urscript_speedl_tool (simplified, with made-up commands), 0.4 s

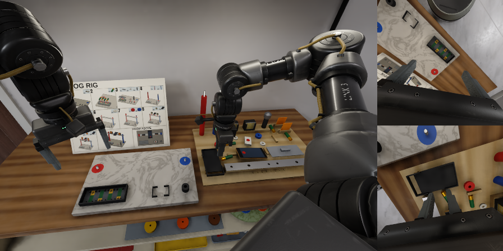R 118 488 455, -1 100 0, -6 0 100, 29. L -277 340 303, 0 100 0, -81 0 -59, 110. Base. Head -36 39. Camera 566, 0 63 78, 100 0 0

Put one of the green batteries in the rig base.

right: speedl(in_tool([-0.067, 0.016, 0.040, 0.01, 0.00, -0.57]), a=5)
right: rq_move(189)
left: speedl(in_tool([0.000, 0.000, 0.000, 0.00, 0.00, 0.00]), a=5)
left: rq_move(0)
set_base([0.000, 0.000, 0.000])
set_head([0.00, 0.00])
